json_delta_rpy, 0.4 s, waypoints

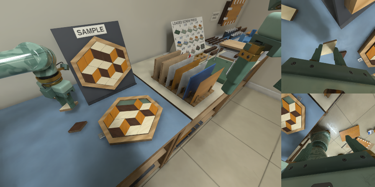R 379 -256 280, 0 0 -100, 0 -100 0, 110. L 555 288 69, -1 2 -100, -35 -94 -1, 37. Base. Camera 222 -6 420, 73 -5 -68, -7 -100 0

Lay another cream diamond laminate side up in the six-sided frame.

{"right": {"position": {"x": 0.0, "y": -0.1, "z": -0.1}}, "left": {"position": {"x": 14.9, "y": -146.5, "z": -0.3}, "rotation": {"roll": -0.4, "pitch": -0.1, "yaw": -3.7}, "grip": 0.01}, "base": {"forward": -0.1, "left": -0.2, "turn_left": 0.0}}
